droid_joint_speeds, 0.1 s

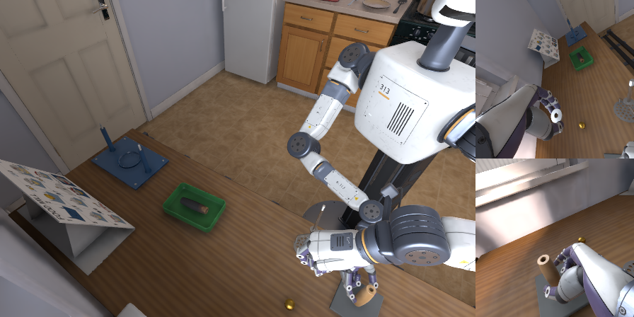R joints 43 -10 -91 85 -12 -64 136, 417 319 68, 14 79 -60, 98 -17 0, 29, tips 14 17 124, 15 77 125, 6 44 74, -10 41 66, -22 39 59. L joints 115 61 -111 103 103 -52 -2, 562 240 282, 0 0 -100, -75 67 0, 22, tips 15 -28 125, 24 -66 125, 6 -65 125, -10 -43 56, -22 -42 51. Torso joints 672. Base. Camera 829 372 854, -31 -61 -73, -89 45 0

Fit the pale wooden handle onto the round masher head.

[0.00, 0.01, 0.00, 0.01, 0.00, 0.00, 0.00, 0.72, -0.001, 0.026, 0.000, 0.000, -0.023, 0.000, 0.000, 0.000, 0.000, 0.000, 0.000, 0.000, 0.000, 0.000, 0.000, 0.00, -0.01, 0.00, 0.00, 0.00, 0.00, 0.01, 0.92, 0.000, 0.000, 0.000, 0.000, 0.000, 0.000, 0.000, 0.000, 0.000, 0.000, 0.000, 0.000, 0.000, 0.000, 0.000, 0.000, 0.000, 0.000, 0.00]
